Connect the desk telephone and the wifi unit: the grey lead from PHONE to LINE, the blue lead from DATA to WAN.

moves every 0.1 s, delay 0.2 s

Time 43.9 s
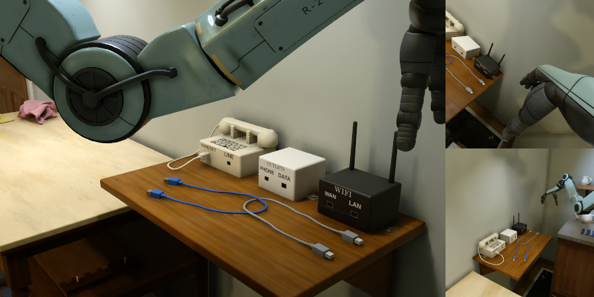C519 R560539386500600500566500575115t519487648i527625649m505626650r484626645e470524372

hold
Rm500498500
Ri497500500m500477498r500488501
Ri495500500m501448482r500451492
Ri493500499m502437455r502431465
Rm502456451r503443438
Rm502482467r504475447
Rm501496487
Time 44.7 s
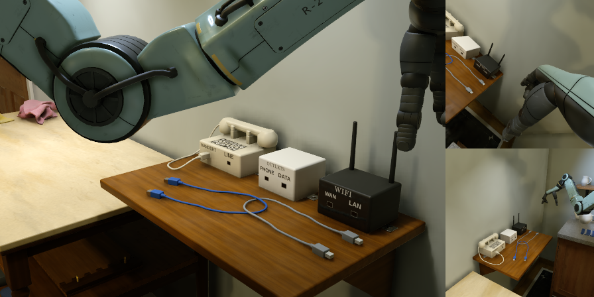C519 R560539386500600500566500575090t519487648i522623649m506570628r483573634e470524372

Rm500499493r500500492
Ri500501500m500500494
R501501503t500503501i500497500
R502504508499499499500t500505501i500495500
R505509516498499497500t500508501i500493500
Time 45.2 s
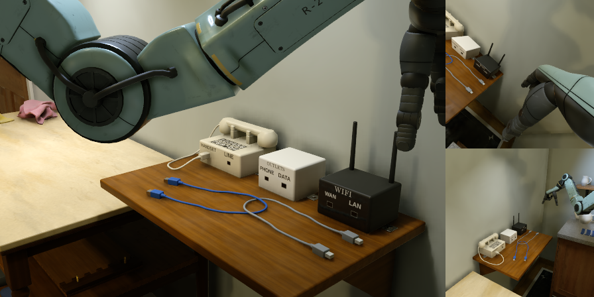C519 R560539386500600500566500575080t520487647i520621650m508552591r487548580e470524372

R508515526497498496500t500509500i500492500
R509520534496497494500t500510500i500491500
R509524540495497493500t500510500i500490500
R508526542494497492500t500510500i500490500
R505528541494497491500t500511500i500490500
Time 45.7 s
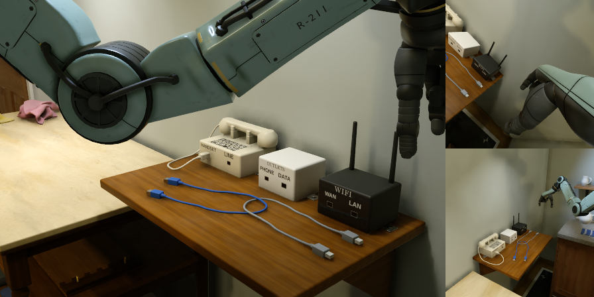C519 R564546397506600496564499577062t520499649i520609650m508553590r487548580e468527379

R499529539494496491500t500511500i500490500
R494531536494496491500t500511500i500489500
R489530531494496491500t500510500i500495500
R484529525494496491500t500509500i500495500
R482526519495497492500t500501500i500495500
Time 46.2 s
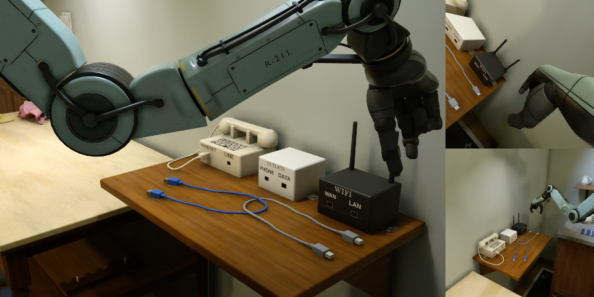C519 R565562418522597485558499581037t520516649i520592650m508553590r487548580e459535391

R480523515496497493500t500510498i501485497m500500497r500501497
R480520511496497494500t500501500i500499500m500500501r499500500
R480520508496498495500t500502500i500499500m500500501r500500501
R482519507497498496500t500498501i499506501
R484520507497498496500
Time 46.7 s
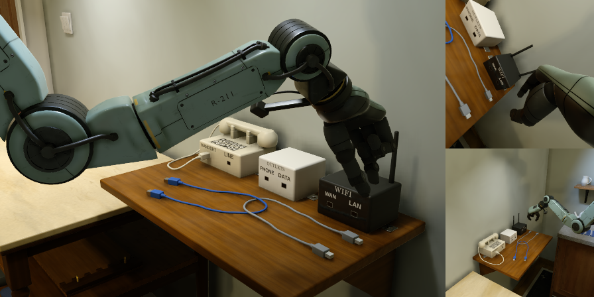C519 R556575428536591478553499585020t520527648i521581649m508552588r487549578e443546395

R490521507498498497500
R496524506499499498500
R502524506
R505523506
R505518505
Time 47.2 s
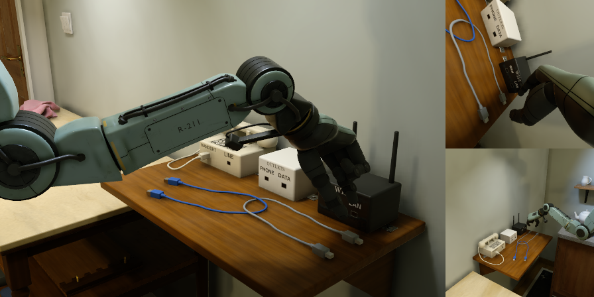C519 R549587432543587475550500586025t520525649i520586650m508552589r487549580e432551395

R503511503
R501505502
hold
R500500500
hold
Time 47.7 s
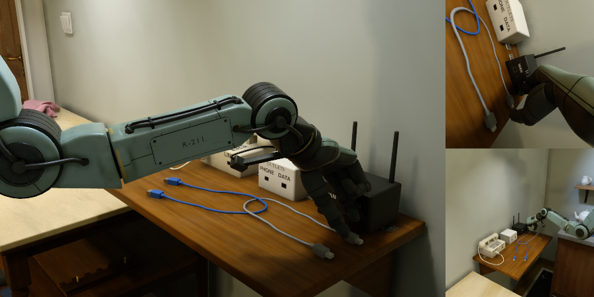C519 R551595434543587475550500586025t520525649i520586650m508552589r487549580e433550396

hold
R500502500
R500505500
R500509500
R500512500t500502500
R500512499499500499500t500505500i500497500
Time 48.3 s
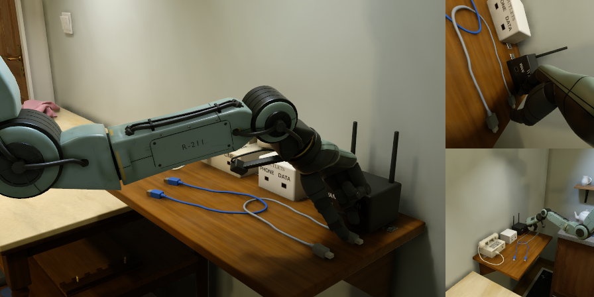C519 R552598434543587475550500586025t520525649i520586650m508552589r487549580e433550396

R500509499t500506500i500496500
R500505500t500505500i500496500
Rt500504500i500496500
Ri500496500
Rt501505500i501495500
